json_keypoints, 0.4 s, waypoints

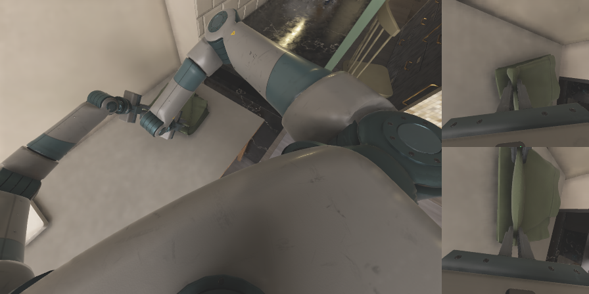R 577 -56 62, 45 -36 -81, 44 -70 56, 12. L 725 62 61, 37 -44 -82, 50 -65 57, 11. Base. Head -28 65. Camera 110 -27 687, 37 -20 -91, -46 -89 0
{"right": {"points": [522.3, -11.9, 159.6, 569.8, -44.5, 53.2, 583.9, -66.7, 71.0]}, "left": {"points": [681.0, 114.8, 159.1, 732.7, 52.0, 69.5, 717.0, 72.4, 51.6]}, "base": [0.0, 0.0, 0.000], "head": [-0.481, 1.131]}

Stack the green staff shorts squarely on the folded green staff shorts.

{"right": {"points": [528.0, -18.7, 167.8, 566.6, -37.6, 50.3, 598.1, -87.4, 90.1]}, "left": {"points": [686.7, 107.8, 166.2, 748.3, 32.1, 87.7, 712.1, 78.9, 47.0]}, "base": [0.1, -0.1, 0.000]}
